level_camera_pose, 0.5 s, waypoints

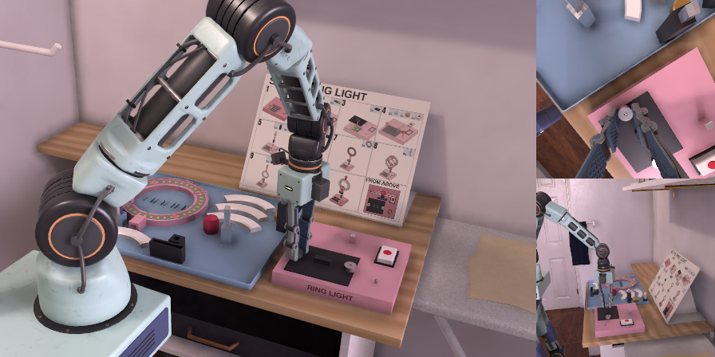R 97 695 1070, 0 100 0, 62 0 78, 24. Base. Camera 754, 2 45 89, 100 -5 0
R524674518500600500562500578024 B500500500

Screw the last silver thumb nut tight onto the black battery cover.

R524674518500600500598500479000
